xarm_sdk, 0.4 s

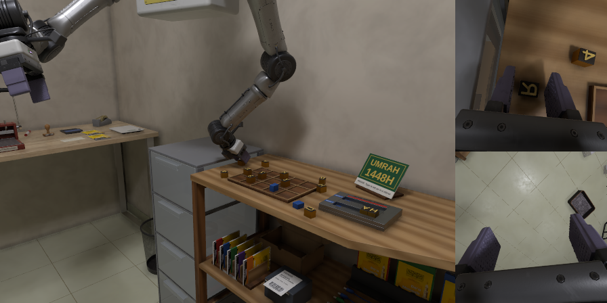R 517 -32 1203, 0 35 -94, 72 65 24, 94. L -212 86 894, -69 19 -70, 26 96 0, 42. Camera 889 738 1260, -81 -53 -26, -55 84 0
right.set_servo_cartesian([517.3, -32.4, 1202.7, 165.4, -14.5, 135.8])
right.set_gripper_position(850)
left.set_servo_cartesian([-211.9, 85.7, 894.1, 180.0, -45.4, 164.7])
left.set_gripper_position(380)

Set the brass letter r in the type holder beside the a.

left.set_servo_cartesian([-211.9, 85.6, 894.4, 180.0, -45.4, 164.7])
left.set_gripper_position(0)
